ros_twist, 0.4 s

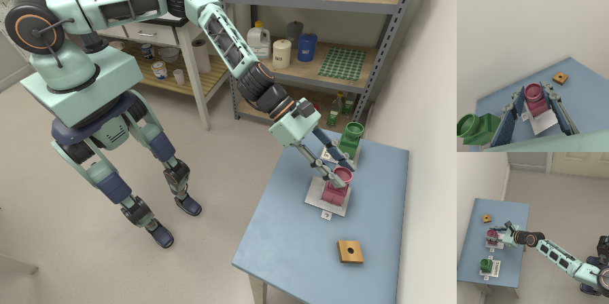R 741 210 119, 84 -4 -54, -5 -100 0, 40. Base. Camera 776 -150 594, -46 43 -78, 77 63 -12

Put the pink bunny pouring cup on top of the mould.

twist: {linear: {x: 0.000, y: 0.000, z: 0.000}, angular: {x: 0.00, y: -0.01, z: 0.00}}
gripper: {position: 0.056}
cmd_vel: {linear: {x: 0.000, y: 0.000}, angular: {z: 0.000}}
